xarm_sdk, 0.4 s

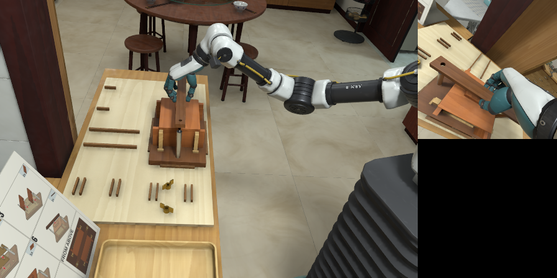R 542 -540 176, -2 1 -100, 98 -22 -2, 26, tips 16 26 125, 21 67 125, 4 67 125, -12 66 122, -27 63 109. Base. Camera 795 362 777, -29 -72 -63, -95 30 10
arm.set_servo_cartesian([541.8, -539.6, 175.6, -178.7, -0.2, 77.4])
arm.set_gripper_position(234)
arm.move_thumb(15.9, 25.5, 124.7)
arm.move_index(21.2, 67.0, 125.3)
arm.move_middle(3.6, 66.9, 125.3)
arm.move_ring(-12.0, 66.3, 121.6)
arm.move_little(-27.0, 63.2, 109.1)
base.move(0.0, 0.0, 0.0)

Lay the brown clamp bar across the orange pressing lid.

arm.set_servo_cartesian([541.0, -538.7, 173.8, -178.8, -0.2, 77.4])
arm.set_gripper_position(101)
arm.move_thumb(16.0, 32.5, 123.4)
arm.move_index(21.1, 63.7, 124.7)
arm.move_middle(3.7, 65.3, 124.7)
arm.move_ring(-12.5, 65.1, 121.9)
arm.move_little(-27.1, 63.1, 109.1)
base.move(0.0, -0.1, 0.0)
